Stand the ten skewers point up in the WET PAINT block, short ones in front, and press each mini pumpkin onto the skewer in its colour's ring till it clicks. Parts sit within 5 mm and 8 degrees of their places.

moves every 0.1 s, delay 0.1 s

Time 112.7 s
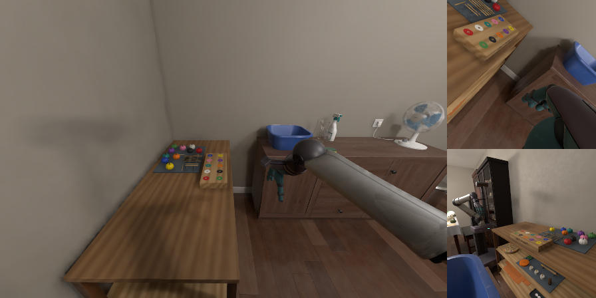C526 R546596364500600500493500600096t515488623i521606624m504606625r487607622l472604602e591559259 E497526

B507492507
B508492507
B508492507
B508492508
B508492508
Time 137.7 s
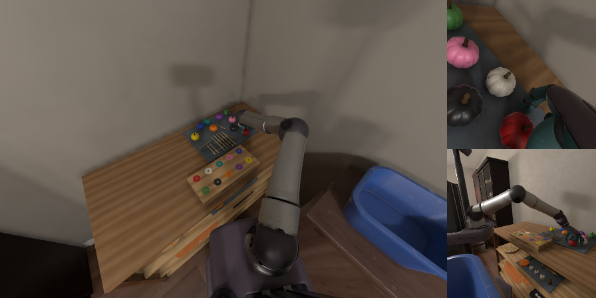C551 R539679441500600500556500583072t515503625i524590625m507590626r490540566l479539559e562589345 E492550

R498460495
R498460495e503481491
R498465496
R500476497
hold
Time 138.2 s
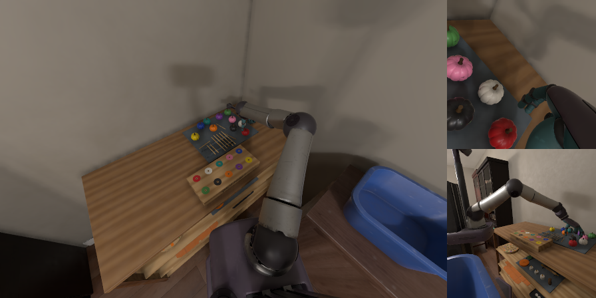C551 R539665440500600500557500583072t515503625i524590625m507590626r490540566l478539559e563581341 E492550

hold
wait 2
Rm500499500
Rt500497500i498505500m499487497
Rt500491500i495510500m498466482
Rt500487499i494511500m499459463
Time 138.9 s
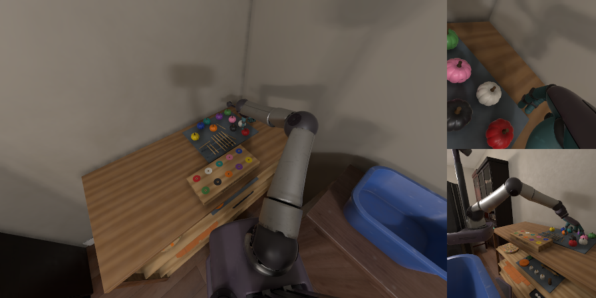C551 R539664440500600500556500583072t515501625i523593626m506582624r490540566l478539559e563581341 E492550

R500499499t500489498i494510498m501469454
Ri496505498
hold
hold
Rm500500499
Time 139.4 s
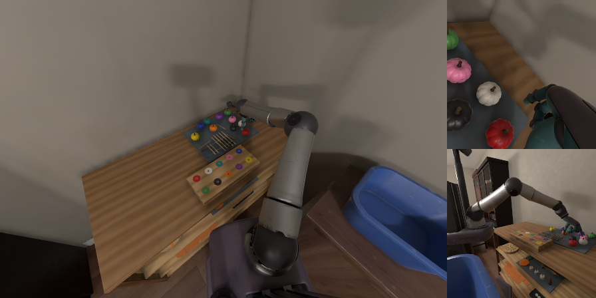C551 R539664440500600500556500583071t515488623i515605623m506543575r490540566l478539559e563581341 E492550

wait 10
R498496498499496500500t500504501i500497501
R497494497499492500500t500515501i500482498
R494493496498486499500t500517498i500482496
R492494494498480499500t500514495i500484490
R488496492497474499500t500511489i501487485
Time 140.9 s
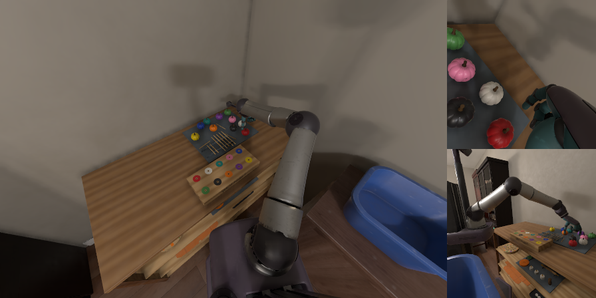C551 R538662439501600499548501587046t515504623i516587621m506543574r490540566l478539559e565580340 E492550

R485497490497470499500t501510485i501489488e520503493
R480499488497467499500t501512488i501490494
R478500487497466499500t501512493i501491499
R476502486496466499500t500510497i501488500
R474503485496466499500t501510499i501488500
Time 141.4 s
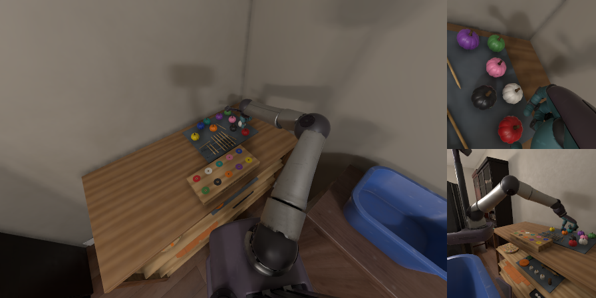C551 R531662435504600495508504600020t517521607i517570608m506543574r490540566l478539559e573581337 E492550

R473504484496466498500i501495500e514519501
R472504483497466498500t501505500i501496500
R472505482496466499500t500506500
R470505482496466499500t499499500i500497499
R469506481496466499500t500500499i501494498m500500498r500500499l500500499
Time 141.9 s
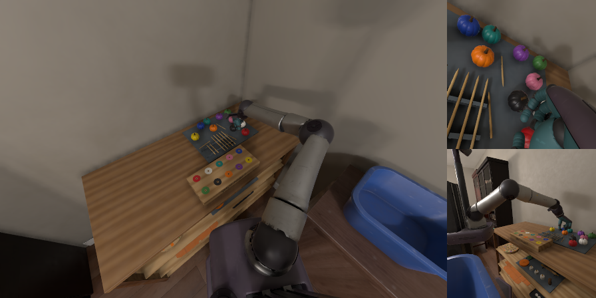C551 R520664429509599493463510592005t517532607i519560608m506543574r490540566l478539559e577588337 E492550

R469506481496466499500t500502500i500499500m500501500r499500500l501500500e501527509
R469506481496466499500m500500501e498527510
R469507481496466499500t500501500i499501500m500500501r500500501l500500501e495529511
R468507481496466498500t500502500i499501500e489525512
R468507480496466498500i500501500e485523513
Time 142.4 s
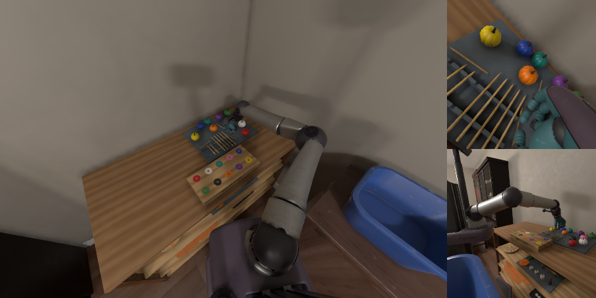C551 R508667422515599493426516565003t517533606i518558608m506543574r490540566l479539560e576598341 E492550

R469507480496466498500e482520513
R469507480496466499500e479521514
R470507481496466499500e476519514
R470508481496466499500e473518514
R471508481496466498500e470518514
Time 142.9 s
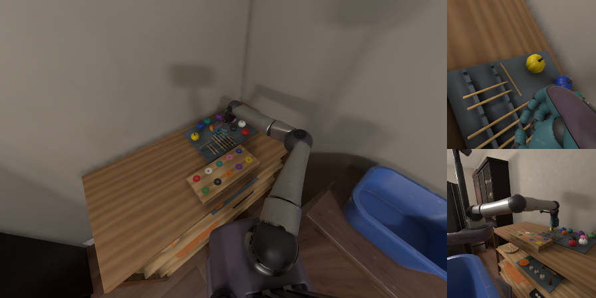C551 R496670414520598496405520524001t517535607i519559608m506543574r490540566l478539560e568605346 E492550

R472508482496467498500
R473509483496467498500
R475509484496467499500
R477509484496466499500
R479508486496467499500
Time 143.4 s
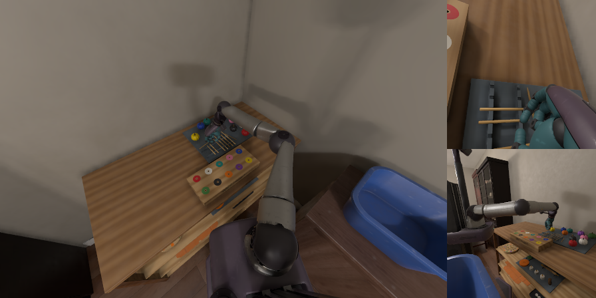C551 R485674408523597501405523478001t517535607i519559608m506543574r490540566l478539560e555611351 E492550

R483508488496469498500
R487508490497473498500e466511505
R491509492498479499500
R495509494498485499500
R497507496
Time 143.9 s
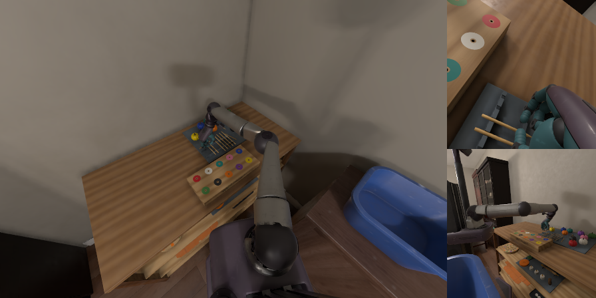C551 R479677404524597506421523443001t517535607i519559608m506543574r490540566l478539560e543615353 E492550

hold
R500501499500499500500
R501500499
hold
hold
R503506499502500498500
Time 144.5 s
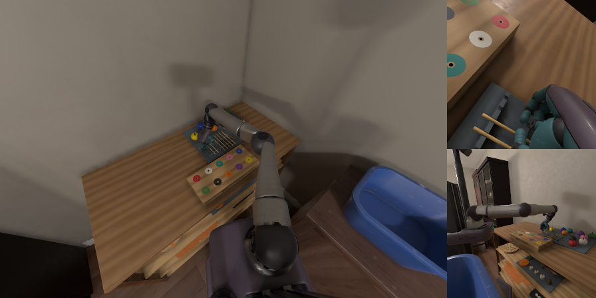C551 R479679403524597506424522439001t517535607i519559608m506543574r490540566l478539560e542615353 E492550

R505512500503500497500
R506516500503500496500
R506515500
R505513500502500498500
R504511500501500499500
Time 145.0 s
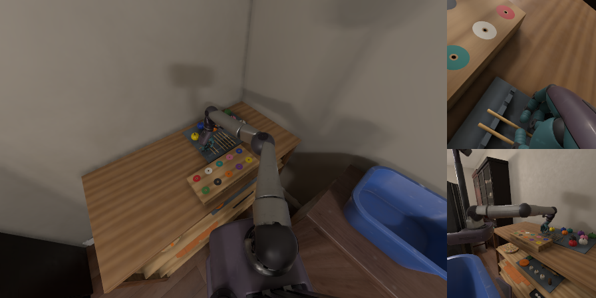C551 R480684404528596509425527439001t517535607i519559608m506543574r490540566l478539560e543616353 E492550

R503507500
hold
R501501499
R501500499t500504500i500495500
hold
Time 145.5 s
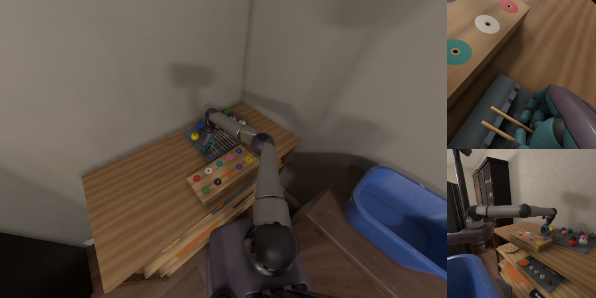C551 R481686404528596509425528439000t517535607i518558608m506543574r490540566l478539560e543617353 E492550

Ri500495500
Rt500502500i501495500
Rt500498499i500498499
Rt501501497i501497497m500500498r500500497l501501498
Rt500500498i500498498m500500497
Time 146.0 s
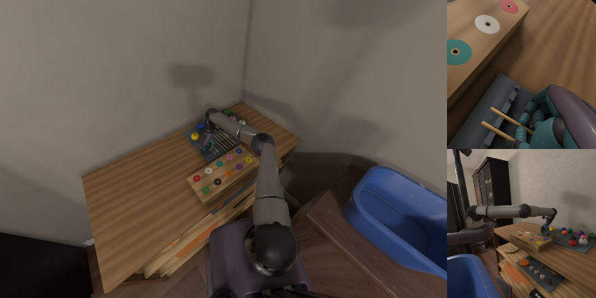C551 R481686404528596509425528439000t518537606i519554608m506543573r490540566l479539559e543617353 E492550

R501497500t500502499i500497499m500500497r500500497l501500497
R501493500m500500497r500500497l500500498
R501488500m500500497l500500498
R501484499m500500497r500501498l500500498
R502481499t501502499i501497498m500500497r500501498l500501498
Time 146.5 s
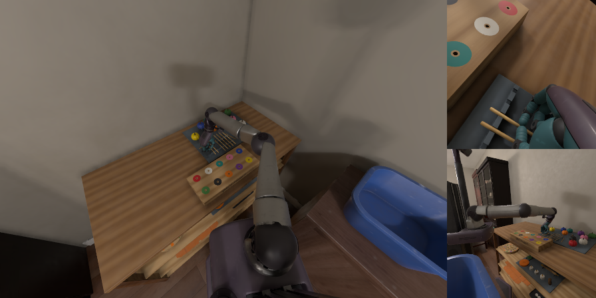C551 R481683404528595509425528440000t518538605i519553608m506543569r490540561l479540556e543615353 E492550

R501481498t500502499i500498499
R501486499
Rm500500501
hold
R500498499
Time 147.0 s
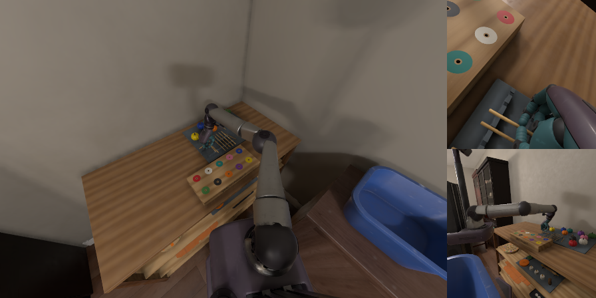C551 R481679404528596509425528440000t518538605i519553608m507543568r490541560l478541554e543613353 E492550

hold
hold
R499496494498504498500
R497493488496508496500e499502500
R495490479492513493500e497498500
R493489472490518491500e497497501
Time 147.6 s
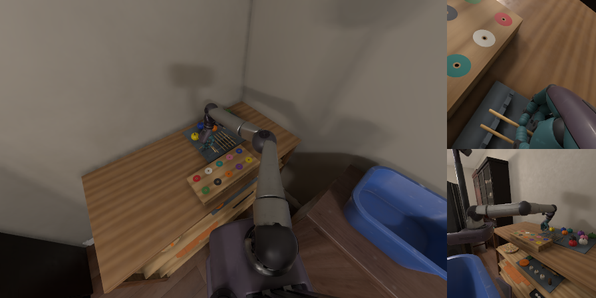C551 R481677402531595506423528442000t518538605i519553608m507543568r490541560l478541554e543612353 E492550

R492488466487522487500e496494499
R491488462486525485500
R492488460485527483500
R493488461486528481500
R493488461486528480500
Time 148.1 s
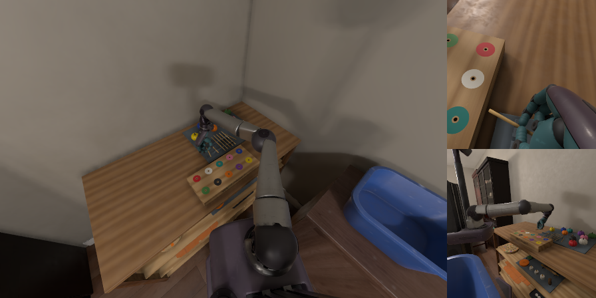C551 R478673387545586477414535463000t517538605i519553608m507543568r490541560l478541554e542610353 E492550

R494488462487527480500t500503499
R494489463487527479500i500499500e496495500
R496489465488526478500e498495499
R496489466489526478500t501503499i501498499m500501500e498495500
R497489467489526477500t501502499
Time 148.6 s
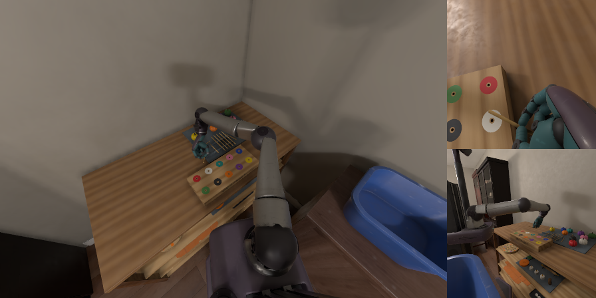C551 R476668372553565445418555487000t517539606i519553608m507543568r490541560l478541554e541607353 E492550

R497490469490526476500i500498499
R497490471490525476500
R497490472491525475500
R498490473491524475500
R498491474491524474500e500492498
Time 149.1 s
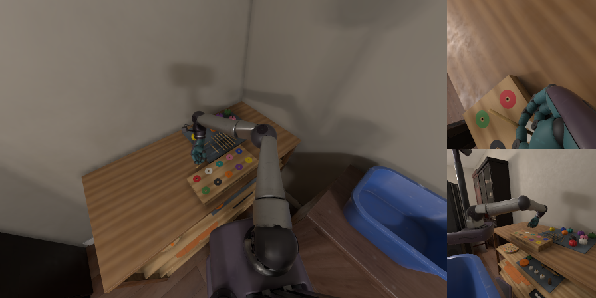C551 R474663359546539420439579503000t518539606i519553608m507544568r490541560l478541554e541602352 E492550

R499491475492524474500e500493499
R499492476492524473500
R500493478493523473500
R500493480493523473500
R500494481494522473500
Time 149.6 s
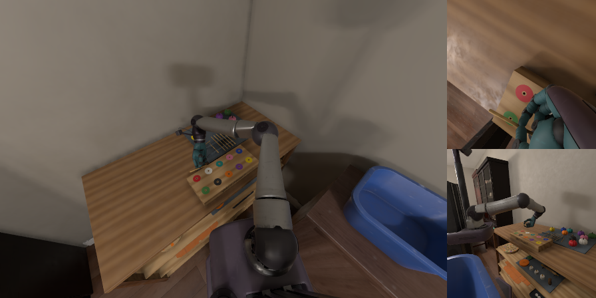C551 R473659349527516405473596508000t518539606i519553608m507544568r490541560l478541554e541598352 E492550

R500494481494522472500
R501494482494521471500e500489497
R501495483494521471500
R502496484495521471500
R503497485495520471500
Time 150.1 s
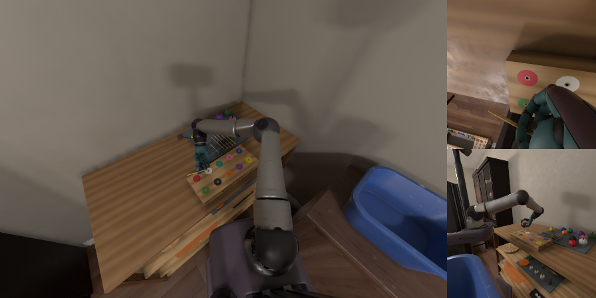C551 R471656341501502400514599502000t518539606i519553608m507544568r490541560l478541554e541593350 E492550

R503497486495520470500
R503497487495519470500e498488496
R504497487495519470500
R505498488495519470500
R506498489495519470500
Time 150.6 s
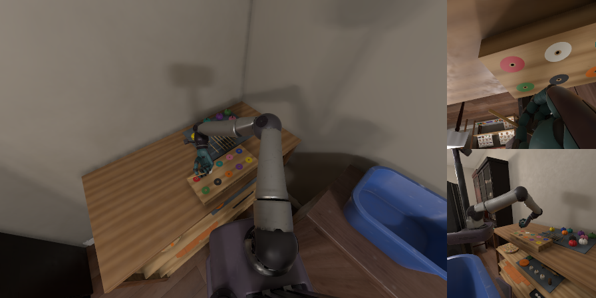C551 R471655336474501403551585487000t518539606i519553608m507544568r490541560l478541554e540587349 E492550

R506499489495519469500
R506499490495518469500
R507500490495517469500e496488495
R507500490495517470500e497490496
R508501491495516471500
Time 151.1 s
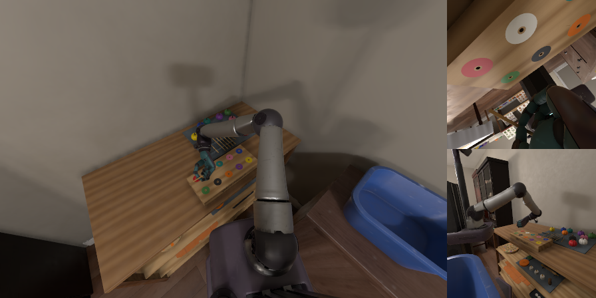C551 R472656333453511413576556466000t518539606i519553608m507544568r490541560l478541554e538582346 E492550

R508501492495515473500
R508502493495514474500
R507503493496513476500
R507505494496512477500
R507506494496510479500
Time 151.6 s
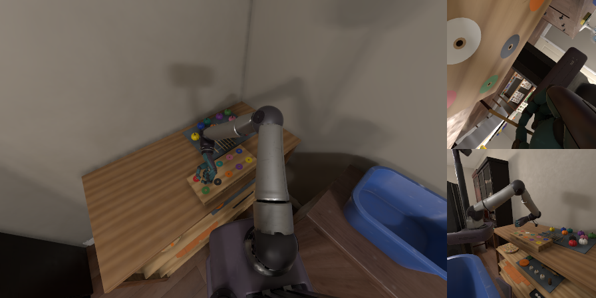C551 R475657330442525422582523447000t518539606i519553608m507544568r490541560l478541554e537577345 E492550

R506508495496509482500
R505508496497507486500e498503502
R504507497
R503504498499502496500
hold
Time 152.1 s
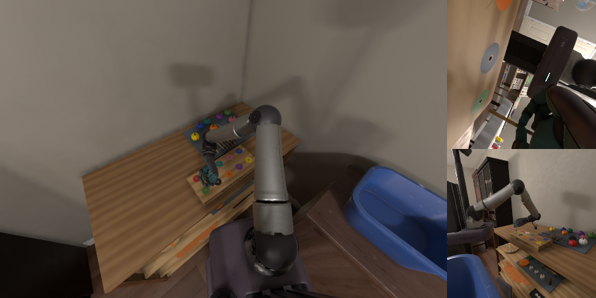C551 R477661329441535427578504438000t518539606i519553608m507544568r490541560l478541554e536578345 E492550

R501500499
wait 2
R502504498
R503507496499501501500
R503510496498501501500
R502509497
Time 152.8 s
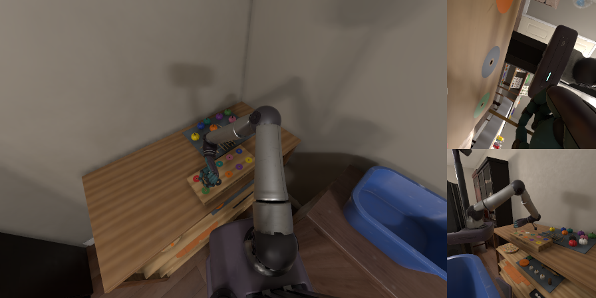C551 R477663329440534427578503437000t518539606i519553608m507544568r490541560l478541554e536579346 E492550

hold
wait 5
R502500499
hold
hold
R502502500
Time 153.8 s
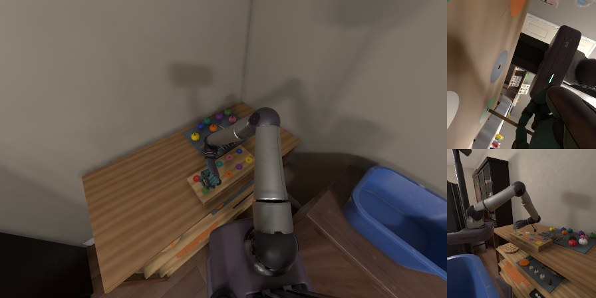C551 R477665328440533427578503437000t518539606i519553608m507544568r490541560l478541554e536581346 E492550

R502503500
R501504500
hold
hold
hold
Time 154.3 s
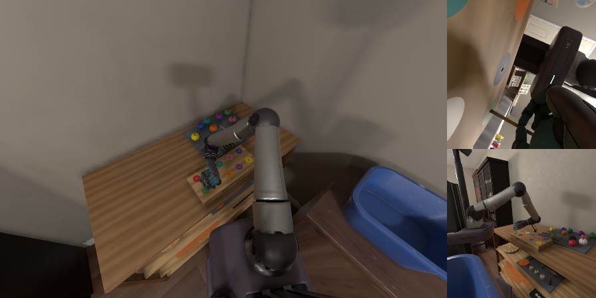C551 R477666328440533427578503437000t518538606i519553608m507544568r490541560l478541554e536582347 E492550

R501500499
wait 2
R502501500501500499500
R502503501503499498500
R503504502
R503504502504499498500
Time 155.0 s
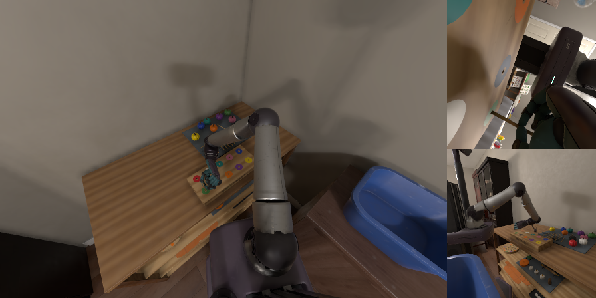C551 R478667329441535428578503438000t518538606i519553608m507544568r490541560l478541554e535581346 E492550

R502503502
hold
hold
hold
hold
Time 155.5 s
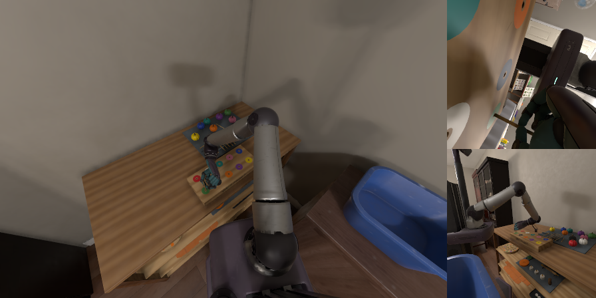C551 R478668329442538428578503438000t518538606i519553608m507544568r490541560l478541554e535581346 E492550

R500495500
R500490502
R500487503
R500487503
R500490502
hold
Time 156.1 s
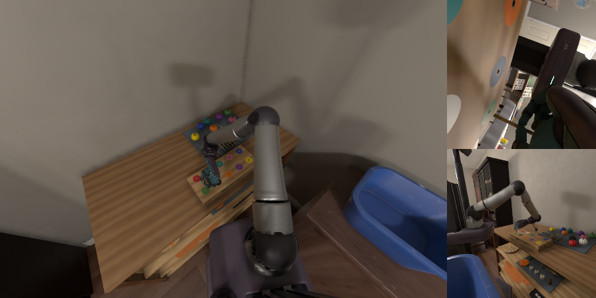C551 R478664330442538428578503438000t518538606i519553608m507544568r490541560l478541554e535578345 E492550

hold
hold
hold
R501504496500501499500
R501508494501501498500
R501510493501501497500e500505502
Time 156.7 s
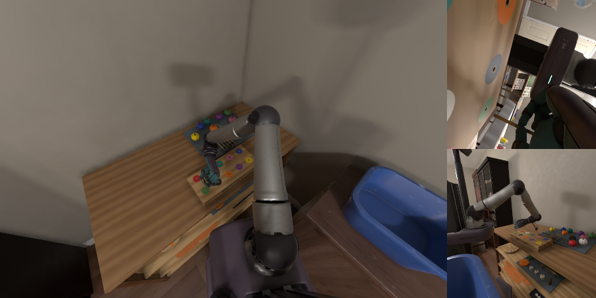C551 R478664330441538429578503437000t518538606i519553608m507544568r490541560l478541554e535578345 E492550

R501510494
hold
hold
hold
hold
R500502499
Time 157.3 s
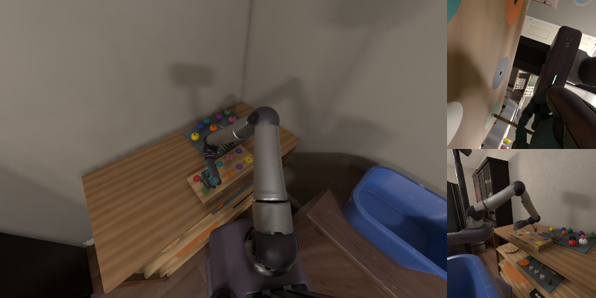C551 R478667329442540429578502437000t518538606i519553608m507544568r490541560l478541554e535579345 E492550

R500503499
R500504499
hold
hold
hold
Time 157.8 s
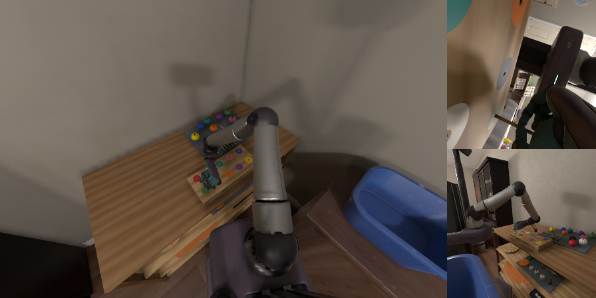C551 R478668329442540429578502437000t518538606i519553608m507544568r490541560l478541554e534580346 E492550

R501500500
hold
hold
hold
R502503500501500499500
R503508500503500498500
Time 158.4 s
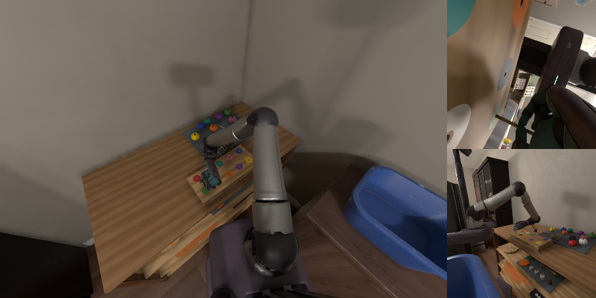C551 R478668329442540429578502437000t518538606i519553608m507544568r490541560l478541554e534580346 E492550

R503512500505500496500
R502514500507500495500
R501513500508500494500
R501512499507500494500
R501510499507500495500
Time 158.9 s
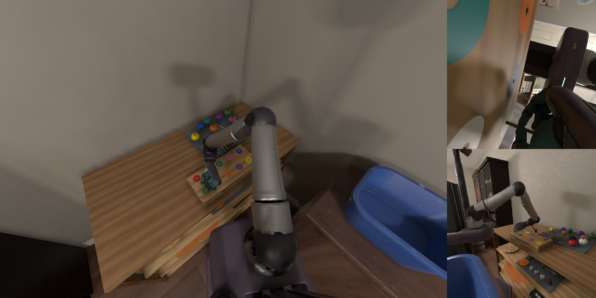C551 R478674329445549433578502437000t518538606i519553608m507544568r490541560l478541554e532580345 E492550

R501508499506500496500
R501504499504500497500
hold
hold
hold
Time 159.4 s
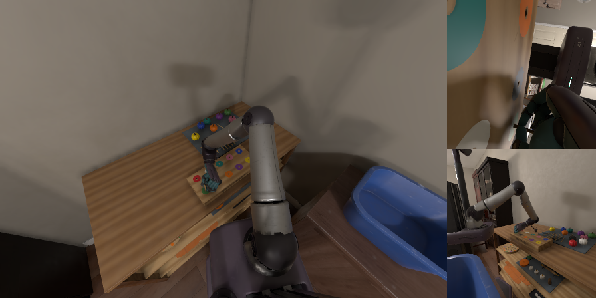C551 R479676329447555435578501437000t518538606i519553608m507544568r490541560l478541554e530578345 E492550

Rt500502499i500499499
Rt500501500i500499500
Rt500499500i500501500
Rt500496500i500503500
Rt500494501i499506500
Rt500494500i499509499m500500502r500500502l500500502
